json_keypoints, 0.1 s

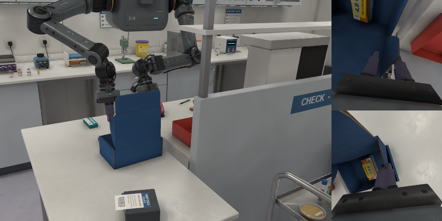R 433 -311 213, 27 -1 -96, -5 -100 0, 2. L 425 -98 218, 50 12 -86, -23 97 0, 40. Base. Camera 1613 -672 725, -82 44 -36, 46 89 3
{"right": {"points": [400.4, -309.4, 328.1, 433.9, -299.7, 212.8, 432.9, -321.6, 212.7]}, "left": {"points": [364.9, -112.1, 321.0, 417.6, -68.8, 217.7, 431.7, -127.1, 217.9]}, "base": [0.0, 0.0, 0.000]}

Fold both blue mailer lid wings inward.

{"right": {"points": [400.3, -309.3, 328.8, 434.0, -300.5, 213.5, 433.1, -320.5, 213.5]}, "left": {"points": [352.8, -104.2, 340.0, 406.0, -62.7, 236.4, 419.6, -121.0, 237.3]}}
